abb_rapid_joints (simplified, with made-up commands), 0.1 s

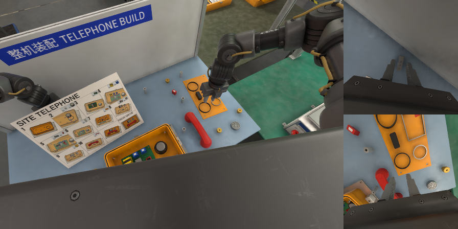R joints 86 35 -117 104 -62 -10 -28, 471 -261 932, 0 0 -100, 10 -100 0, 30. L joints 73 46 -113 64 -47 -11 155, 576 521 861, 20 20 -96, 69 -73 -1, 30. Torso joints 883. Base. Camera 112 -10 1558, 44 -8 -89, -17 -99 0
T_ROB_R: MoveAbsJ [85.7,34.6,-117.2,103.7,-61.6,-10.1,-28.2], v10, fine, tool0;
T_ROB_R: g_MoveTo 29.7;
T_ROB_L: MoveAbsJ [73.3,45.9,-113.3,64.4,-46.8,-11.1,155.2], v10, fine, tool0;
T_ROB_L: g_MoveTo 29.7;
Set_torso [883.2];
Set_base [0.0,0.0,0.0];

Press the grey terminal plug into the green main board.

T_ROB_L: MoveAbsJ [70.7,44.4,-113.0,60.6,-44.1,-9.8,153.9], v200, fine, tool0;
Set_base [0.2,0.0,0.0];
